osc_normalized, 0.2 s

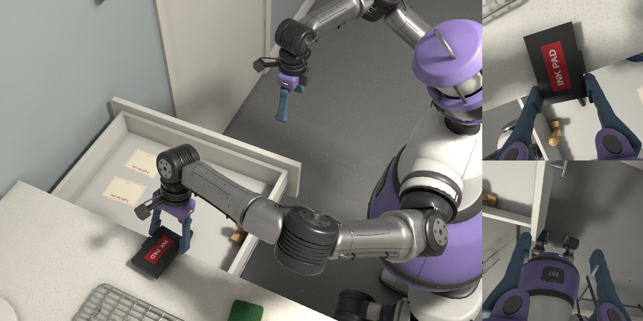R 444 25 237, 0 0 -100, 0 -100 0, 100. L 552 467 164, 4 34 -94, 99 -13 0, 71. Camera 115 929 1212, 29 -55 -79, -90 -44 -2

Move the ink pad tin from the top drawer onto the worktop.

[0.000, 0.000, 0.000, 0.000, 0.000, 0.000, -1.00, 0.001, 0.000, -0.029, 0.000, 0.000, 0.000, -0.22]
